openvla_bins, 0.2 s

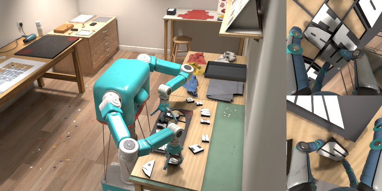R 173 368 1585, 3 84 54, 79 31 -52, 66, tips 0 -39 124, 96 0 108, 0 39 123, -90 0 114. L 139 157 1878, 0 89 46, -41 41 -81, 32, tips 0 23 123, 86 0 116, 0 -22 123, -91 0 113. Base. Camera 1212, -4 -84 -54

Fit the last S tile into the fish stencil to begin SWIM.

128 132 130 128 128 128 113 128 128 128 128 128 128 128 127 128 128 128 128 129 132 130 128 128 128 34 128 128 128 128 128 128 128 128 128 128 128 128 128 128 128
